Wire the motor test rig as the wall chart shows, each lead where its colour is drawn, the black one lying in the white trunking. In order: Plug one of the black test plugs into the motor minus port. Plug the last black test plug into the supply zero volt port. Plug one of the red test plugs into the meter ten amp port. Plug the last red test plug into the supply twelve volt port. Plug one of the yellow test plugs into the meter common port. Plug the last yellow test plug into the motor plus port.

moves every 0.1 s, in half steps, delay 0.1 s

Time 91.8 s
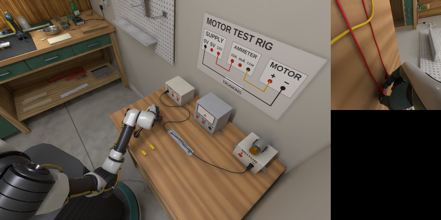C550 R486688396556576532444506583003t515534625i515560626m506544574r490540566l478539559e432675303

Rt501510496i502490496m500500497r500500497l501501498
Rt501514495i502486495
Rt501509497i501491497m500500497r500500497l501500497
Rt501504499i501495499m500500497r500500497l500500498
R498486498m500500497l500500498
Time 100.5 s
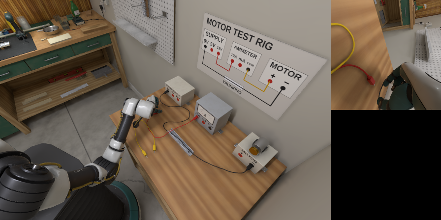C550 R484678405556576532445505583015t515526624i516568626m506543574r490540566l478539560e432670313

hold
hold
R498496498
hold
R496504500
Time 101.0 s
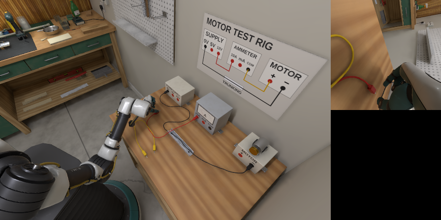C550 R481679406556577531445506583015t515526624i516568626m506543574r490540566l478539560e426670315

R498516500
R500528500
R500530498
R500528498
R498522498
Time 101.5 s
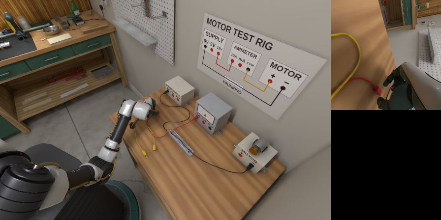C550 R481685406556577531445506583015t515526624i516568626m506543574r490540566l478539560e426671313

R498516500
hold
hold
hold
Rt500504500i500494500
hold
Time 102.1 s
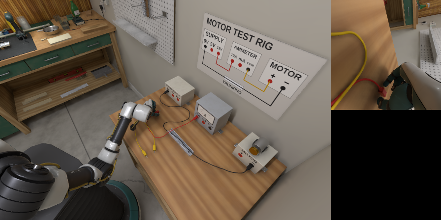C550 R481688406556577532445506583015t515526624i515568626m506543574r490540566l478539560e426672312

Rt500504500i500493499
Rt500504500i501493499
Ri501493500
Rt500504500
Rt500504500i501494500
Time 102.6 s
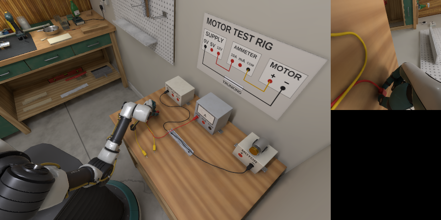C550 R481688406556577532445506583005t515532624i516560626m506543574r490540566l478539560e426672312

Rt499500500i500497499
Rt500505498i501492497m500500499l501500499
Rt501510496i502487495m501500497r500500497l501500497
Ri502489497
Rt501506498i501494498m500500497r500500497
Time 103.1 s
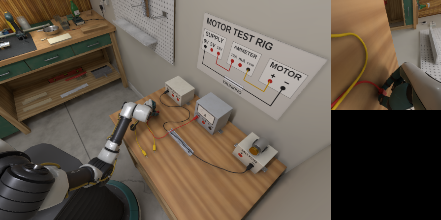C550 R481688406556577532445506583002t515533624i516556625m506544573r490540565l479539559e426672312

Rt501506499m500500497r500500497l500500498
Rm500500497l500500498
R498486498m500500497r500500497l500500498
R498466498m500500497r500501498l500501498
R498448500m500500497r500501498
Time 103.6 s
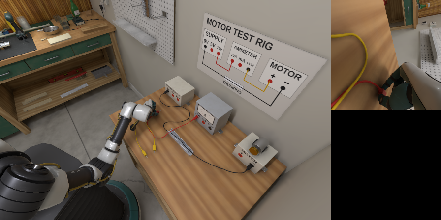C550 R481687406556577531445506583003t515533624i516557626m506544568r490540560l479540555e426672312

R498442500
R498454500
R498474500r500501499l500500499
hold
hold
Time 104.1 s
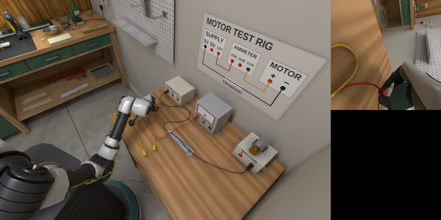C550 R481678406556577532445506583003t515533624i516557626m507544566r490541558l478541553e427670315

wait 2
R516492507502498500500
R537488518504496500500
R562482528506496500500
R572482534506494500500
R574480533506494500500t501507498i501493498m500501499
